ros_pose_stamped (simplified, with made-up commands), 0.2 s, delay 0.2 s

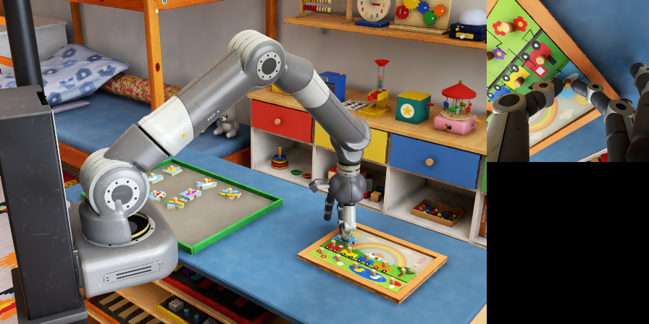R 683 106 38, 0 0 -100, 37 93 0, 11, tips 0 -19 175, 30 95 176, 0 16 178, -30 94 176. Base. Camera -130 -1078 845, 37 84 -39, 91 -40 -2
pose: {position: {x: 0.6826, y: 0.1058, z: 0.0381}, orientation: {x: -0.189, y: -0.982, z: 0.000, w: 0.002}}
gripper: {position: 0.0113}
thumb: {thumb_x: 0.0000, thumb_y: -0.0187, thumb_z: 0.1752}
index: {index_x: 0.0303, index_y: 0.0947, index_z: 0.1761}
middle: {middle_x: 0.0000, middle_y: 0.0159, middle_z: 0.1779}
ring: {ring_x: -0.0303, ring_y: 0.0943, ring_z: 0.1763}
base: {forward: 0.0000, left: 0.0000, turn_left: 0.000}

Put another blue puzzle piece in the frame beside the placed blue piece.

pose: {position: {x: 0.6766, y: 0.1138, z: 0.0632}, orientation: {x: -0.193, y: -0.981, z: 0.001, w: 0.002}}
gripper: {position: 0.0271}
thumb: {thumb_x: 0.0000, thumb_y: -0.0267, thumb_z: 0.1752}
index: {index_x: 0.0303, index_y: 0.1200, index_z: 0.1608}
middle: {middle_x: 0.0000, middle_y: 0.0239, middle_z: 0.1779}
ring: {ring_x: -0.0303, ring_y: 0.1177, ring_z: 0.1629}
